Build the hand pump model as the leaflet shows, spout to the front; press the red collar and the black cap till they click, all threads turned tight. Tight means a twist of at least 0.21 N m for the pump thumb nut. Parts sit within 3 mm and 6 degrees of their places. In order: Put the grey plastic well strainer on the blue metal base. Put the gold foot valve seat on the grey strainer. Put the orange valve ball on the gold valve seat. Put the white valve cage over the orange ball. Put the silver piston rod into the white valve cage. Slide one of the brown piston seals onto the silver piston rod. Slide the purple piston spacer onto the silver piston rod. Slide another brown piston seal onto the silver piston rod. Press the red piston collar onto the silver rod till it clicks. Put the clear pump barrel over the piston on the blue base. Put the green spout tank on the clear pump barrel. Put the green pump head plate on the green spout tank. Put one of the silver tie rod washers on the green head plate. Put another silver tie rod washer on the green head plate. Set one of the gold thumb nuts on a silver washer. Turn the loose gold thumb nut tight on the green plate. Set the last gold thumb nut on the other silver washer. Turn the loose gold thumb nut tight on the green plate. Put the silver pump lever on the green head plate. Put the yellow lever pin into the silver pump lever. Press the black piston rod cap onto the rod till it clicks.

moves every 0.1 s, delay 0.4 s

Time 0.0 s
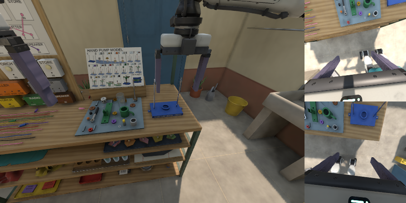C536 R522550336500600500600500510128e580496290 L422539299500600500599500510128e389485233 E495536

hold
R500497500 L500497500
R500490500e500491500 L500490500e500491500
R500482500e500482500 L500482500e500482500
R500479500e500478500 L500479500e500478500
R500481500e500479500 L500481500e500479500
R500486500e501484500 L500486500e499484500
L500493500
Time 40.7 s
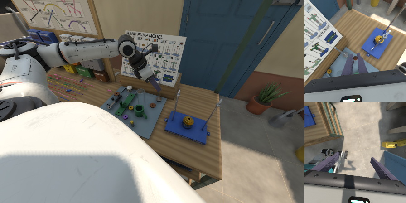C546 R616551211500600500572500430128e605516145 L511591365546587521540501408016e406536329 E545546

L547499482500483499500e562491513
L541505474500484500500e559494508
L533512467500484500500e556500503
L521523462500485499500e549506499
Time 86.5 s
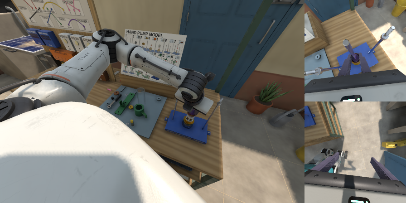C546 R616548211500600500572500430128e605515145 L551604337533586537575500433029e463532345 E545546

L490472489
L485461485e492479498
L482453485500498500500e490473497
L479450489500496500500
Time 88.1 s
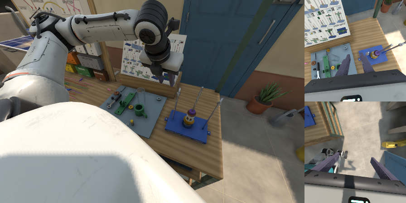C546 R616548211500600500572500430128e605515145 L514571350524587543588499453040e426524339 E545546

L456526524501491501500
L456528522500491500500
L455529521500491500500
L455529520500492500500
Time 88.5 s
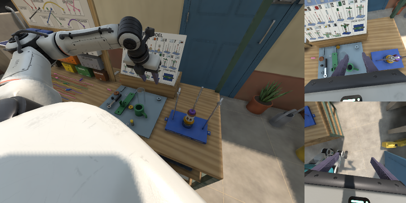C546 R616548211500600500572500430128e605515145 L496579365518587546594499465055e409532331 E545546

L456529519500492500500e481510475
L455528520500491500500
L456527521501491500500
L456528522501492501500
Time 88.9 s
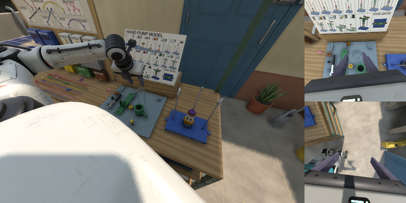C546 R616548211500600500572500430128e605515145 L476591375511587548597500477055e397537320 E545546

L457528523500494501500
L457528524500496500500e494502490
L460529525e496503493
L464531525e501502501
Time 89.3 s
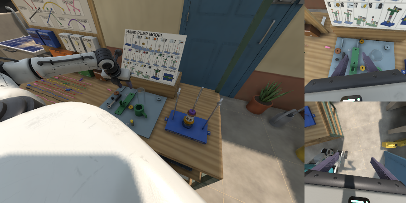C546 R616548211500600500572500430128e605515145 L457604383505587549599500490055e389541310 E545546

L475529523
L488525518
L498518512
L501510507
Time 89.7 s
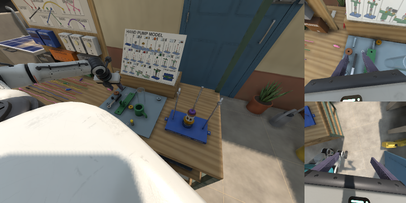C546 R616548211500600500572500430128e605515145 L438617394502587550600500496055e387541307 E545546

L501505503
hold
hold
L501500500
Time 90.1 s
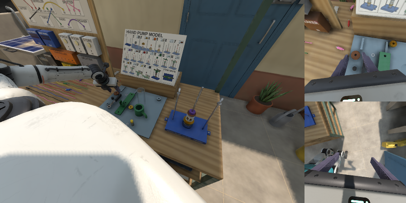C546 R616549211500600500572500430128e604515145 L431628402502587550600500496055e390540311 E545546

hold
hold
hold
L500505503
L500511506
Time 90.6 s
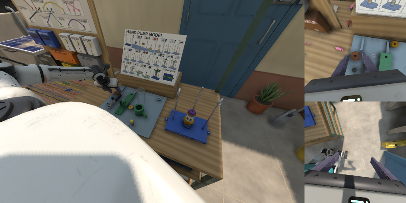C546 R616549211500600500572500430128e605515145 L431629402502587550600500496055e391540312 E545546

L500511506
L500507505
L500504502
hold
hold
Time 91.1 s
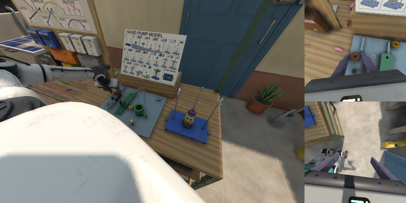C546 R616549211500600500572500430128e605515145 L431631404502587550600500496055e392540314 E545546

L500500500500500500460
L500500500500500500460
L500500500500500500460
hold
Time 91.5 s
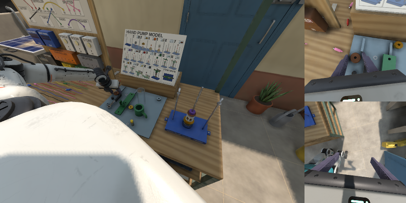C546 R616549211500600500572500430128e605515145 L431634405502587550600500496055e393540316 E545546

L500500500500500500460
L500500500500500500490
L501498500500500500490
L502490499500500500490
L505480498
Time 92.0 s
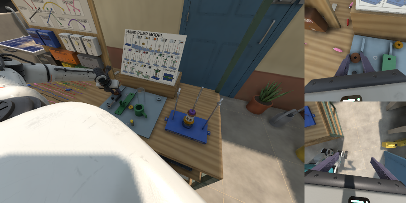C546 R616549211500600500572500430128e605515145 L431634405502587550600500496041e393540316 E545546

L515472491
L527467485
L535466481e498503497
L538467480500501500500
L539469479500503500500
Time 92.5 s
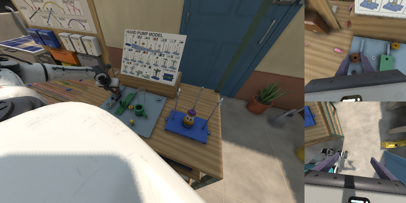C546 R616549211500600500572500430128e605515145 L432629404502587550600500496041e392540314 E545546

L540471478499504500500
L541471478499504500500
L541472477500505500500
L541474477500505500500
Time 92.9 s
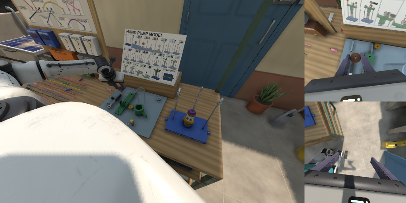C546 R616548211500600500572500430128e604515145 L446614397502586550600500496041e391540313 E545546

L541474476499504500500
L542475476499504500500
L542476476500505500500
L542476476500505500500
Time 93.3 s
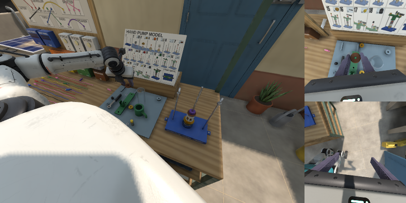C546 R616548211500600500572500430128e604515145 L464602387505586550599500489041e395539317 E545546

L542476475500504499500e530485521
L542476475499504499500e534482521
L542475475500505500500e537481520
L541475475500505500500e538479517
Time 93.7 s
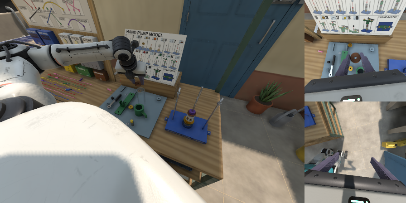C546 R616548211500600500572500430128e604515145 L482590377508587549598501483041e403536327 E545546

L541474475500504500500
L540473476499504500500
L540473476499505500500
L540472476500505499500
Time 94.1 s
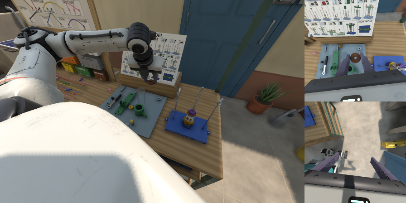C546 R616549211500600500572500430128e605515145 L500580366512587549597500476041e418529336 E545546

L540473475500504499500e541476500
L541476475500504500500
L543480474500504500500
L544488474
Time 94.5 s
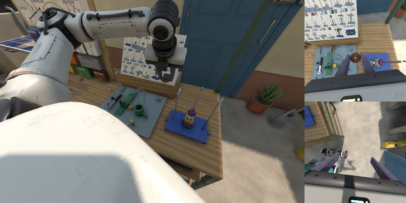C546 R616549211500600500572500430128e604515145 L518568356514587547595501470041e436519341 E545546

L542497476500502499500
L532507483
L520513490e519500496
L508512496
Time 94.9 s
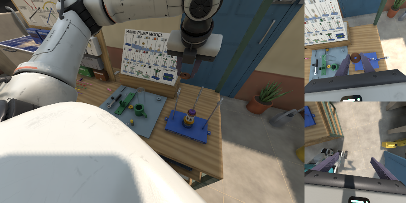C546 R616548211500600500572500430128e604515145 L536557345517587547593501465041e455509341 E545546

L502507499
L500504500
L500502500
L500501500
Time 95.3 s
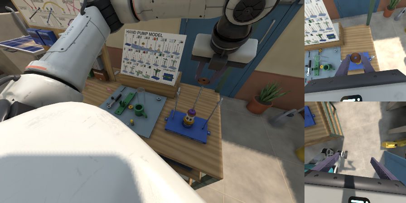C546 R616548211500600500572500430128e604515145 L550559337518587546593500463041e470507338 E545546

hold
hold
L499502500
L499505500
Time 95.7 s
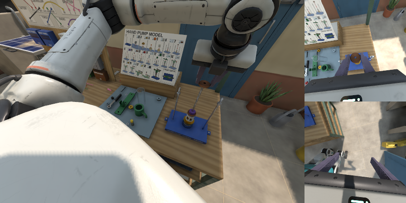C546 R616548211500600500572500430128e605515145 L551561337519587546593500463041e471508338 E545546

L499507500
L500509500
L500515499
L500523499
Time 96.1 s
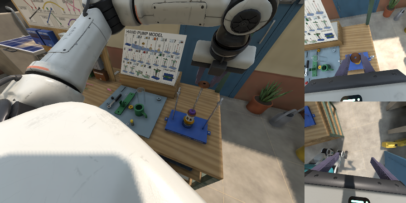C546 R616548211500600500572500430128e605515145 L551562337519587546593500463041e471508339 E545546

L500532500
L500540501e504516504
L500544500e504517504
L500544499500500500500e506519503
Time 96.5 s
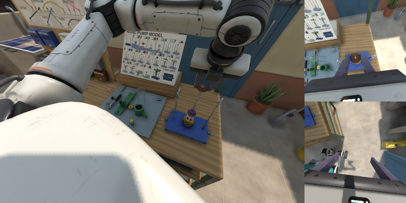C546 R616548211500600500572500430128e605515145 L551568337519587546593500463041e471510339 E545546

L500543500e505520503
L500539500
L500529500
L500518499
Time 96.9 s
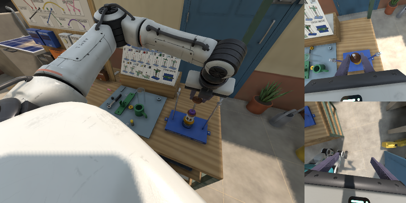C546 R616549211500600500572500430128e605515145 L551585337518587546593500463041e472518341 E545546

L500508500
L500502500
hold
hold
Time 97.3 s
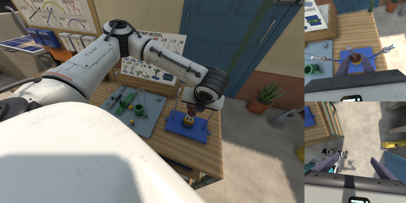C546 R616548211500600500572500430128e605515145 L551600337518587547593500463041e475525342 E545546

L500501500500500500512
hold
hold
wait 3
L499495498
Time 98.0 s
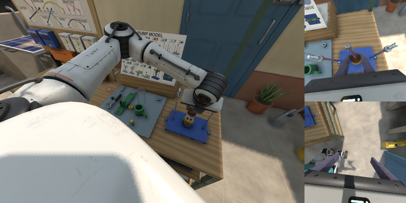C546 R616548211500600500572500430128e605515145 L551601337518587547593500463049e475527342 E545546

L497486493
L493475488
L487464484500502500500e492479498
L481457486500504500500e481476500
L475455491500507501500e469478502
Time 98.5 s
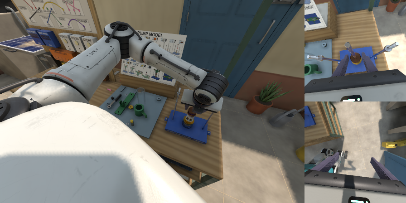C546 R616548211500600500572500430128e605515145 L550601336518587546593500463053e475526342 E545546

L470459500499509501500e458484502
L467465511500511501500e445492503
L465472522500512500500e436502500
L464480530500511500500
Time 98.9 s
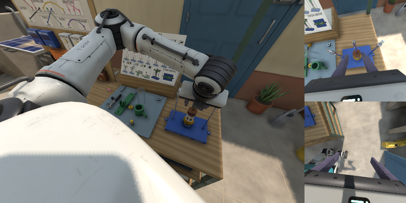C546 R616548211500600500572500430128e604515145 L545586330520586546592500460053e470519342 E545546

L462489534500511501500
L462496535500511501500
L461502534500511501483
L459507531500511500500
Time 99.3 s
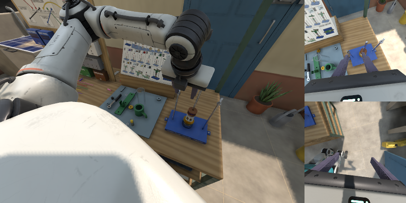C546 R616548211500600500572500430128e604515145 L531571334527586542584500446053e447515342 E545546

L457513526500512500500
L456518520501512501500
L455521513501511501500
L454523508501511500500
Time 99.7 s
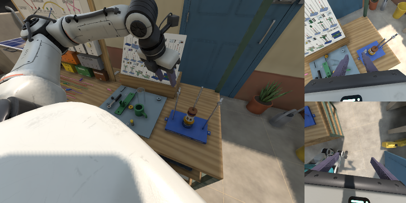C546 R616548211500600500572500430128e605515145 L515568349534587537574500432053e420525337 E545546

L454525503500512500500e467524456
L454526500500512501500
L455527498500512501500
L454528496500511501500
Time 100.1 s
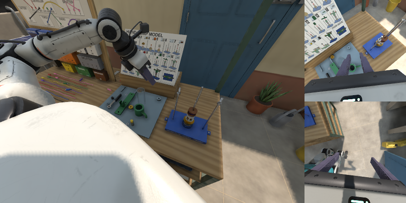C546 R616548211500600500572500430128e604515145 L496575358540587530561500421036e398537321 E545546

L454527494500511500500e486516459
L455527493500512500500e489516461
L455526493501512501500e492511465
L454526492501512501500e495508470
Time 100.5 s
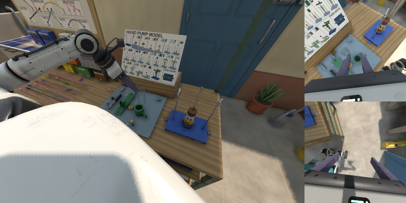C546 R616549211500600500572500430128e605515145 L475587358545587523546500411036e385547301 E545546

L453526492500512501500e497507476
L453525492500511501500e499506481
L454525493500509501500e499504483
L454527493500507501500e500505486
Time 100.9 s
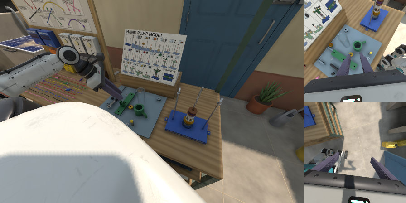C546 R616548211500600500572500430128e605515145 L456598355548586515530500405036e380553284 E545546

L458530494500505501500
L466533495
L480531497
L497526499
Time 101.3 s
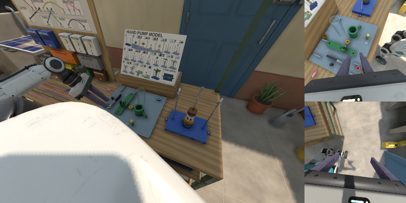C546 R616548211500600500572500430128e605515145 L435609351550586507514500401036e379556275 E545546

L506519501
L506511501
L503505501
hold
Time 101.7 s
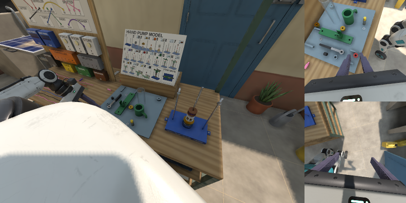C546 R616548211500600500572500430128e605515145 L421623349550586505509500400036e380558271 E545546

L501500500
hold
L500500500
hold
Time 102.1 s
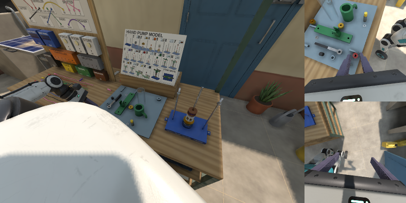C546 R616548211500600500572500430128e605515145 L423629349550587505510500400036e380560272 E545546

hold
L504506500e502506501
L507512501
L506512501
L504508500
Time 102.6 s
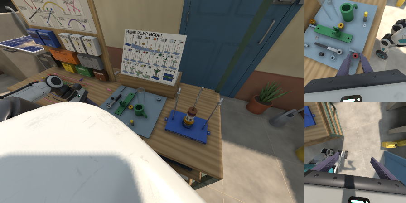C546 R616548211500600500572500430128e605515145 L423629349549587505510500400036e380560272 E545546

hold
L501501500
hold
L500500500500500500464
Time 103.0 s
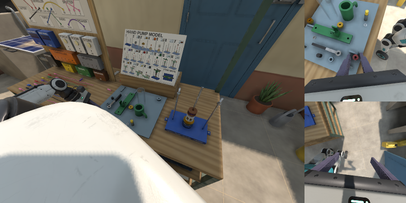C546 R616548211500600500572500430128e605515145 L426633349550587505510500400036e381562272 E545546

hold
hold
hold
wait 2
L500495500
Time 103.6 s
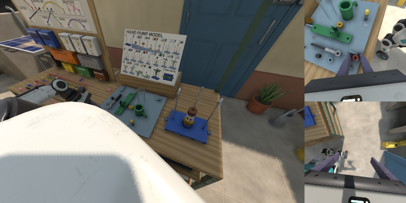C546 R616548211500600500572500430128e605515145 L426633349550587505510500400036e381562273 E545546

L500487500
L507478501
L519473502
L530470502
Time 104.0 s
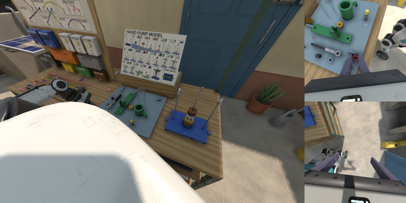C546 R616548211500600500572500430128e605515145 L426633349550587505510500400022e381562273 E545546

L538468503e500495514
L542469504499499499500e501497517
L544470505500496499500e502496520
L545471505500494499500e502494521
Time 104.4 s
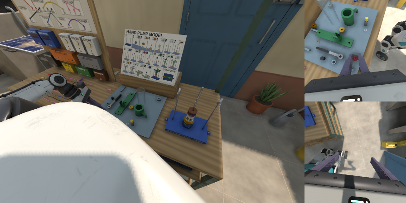C546 R616548211500600500572500430128e605515145 L430625350549587505510500400023e380559273 E545546

L545472505500492499500e503493523
L546473505500491499500e505492527
L546473504500491499500e507489531
L546474503500490499500e510488534
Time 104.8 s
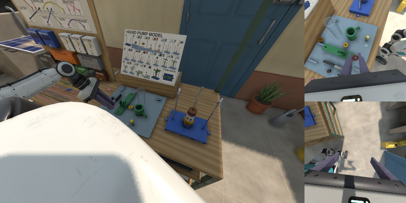C546 R616548211500600500572500430128e605515145 L447611351549587506513500401022e380556280 E545546

L547475502500490499500e513486537
L547475502500490499500e518483541
L546474501500491500500e522481543
L545473499500491500500
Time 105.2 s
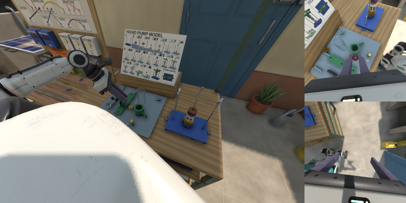C546 R616548211500600500572500430128e605515145 L467599354548587513525500403022e382552292 E545546

L545473496500490499500
L545473494500490499500
L544472492500490499500
L543471490500490499500
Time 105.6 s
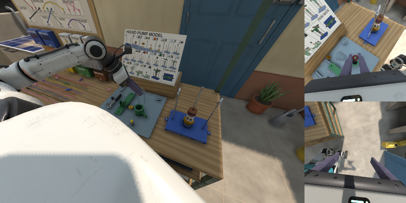C546 R616548211500600500572500430128e605515145 L487588355546587520539500408022e390545310 E545546

L541471488500491500500
L541471486500491500500
L541471485500491499500e550466516
L542473483500491499500e552464510
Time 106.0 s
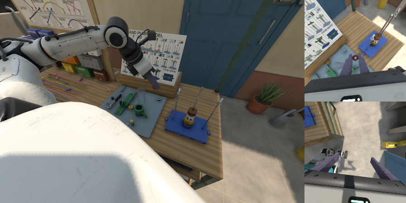C546 R616549211500600500572500430128e605515145 L507576352542587526552500415022e405533328 E545546

L543476482500490499500e555466505
L544483482500491499500e556471501
L545492482500493499500e555478497
L539502485500496499500e545487496
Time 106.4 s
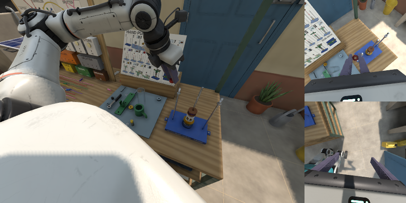C546 R616549211500600500572500430128e605515145 L525564347538587532564501423022e426519338 E545546

L526511491500498499500
L512514496
L504511499
L501506500
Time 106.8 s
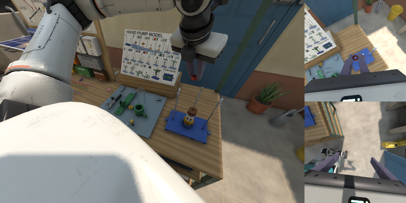C546 R616548211500600500572500430128e605515145 L544556339534587537573500432022e451505339 E545546

L500502500
L499501500
hold
hold
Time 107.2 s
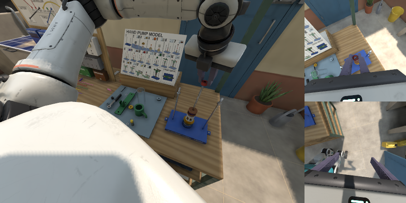C546 R616548211500600500572500430128e605515145 L552561336534586538575500434022e459505339 E545546

hold
L500502500500500501500
L499505500
L499507500
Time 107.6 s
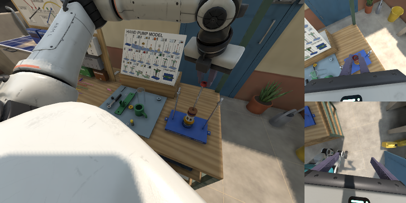C546 R616548211500600500572500430128e605515145 L551561336534586537575500433022e459506339 E545546

L500509500
L500516500
L500525500
L500535500
L500542500e504515505
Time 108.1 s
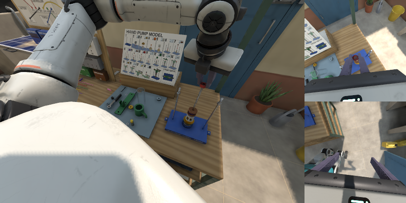C546 R616548211500600500572500430128e604515145 L551563337533587538575500433022e459506339 E545546

L500545500e505516505
L500544500e505518505
L500541500e506518504
L500535500
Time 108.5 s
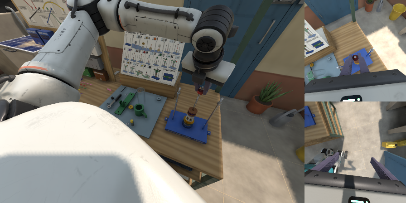C546 R616548211500600500572500430128e605515145 L551574337533587538575501433022e460511341 E545546

L500524499
L500514499
L499510499
L499513500
